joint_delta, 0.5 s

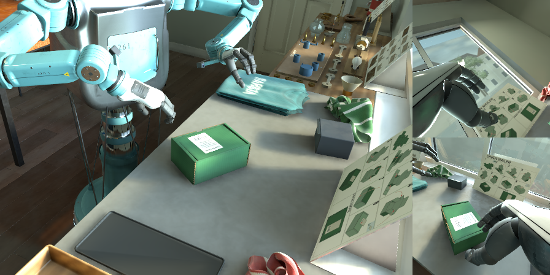R joints 70 63 -61 112 95 -54 24, 470 -175 200, -23 44 -87, 89 46 0, 50, tips 15 14 124, 21 79 125, 4 79 125. L joints 86 60 -113 134 -44 -65 111, 507 153 232, 83 -25 -50, -46 20 -87, 54, tips 15 -12 125, 21 -81 125, 4 -81 126. Torso joints 314. Base. Camera 1117 -706 688, -55 63 -55, 72 69 8

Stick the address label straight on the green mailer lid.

done
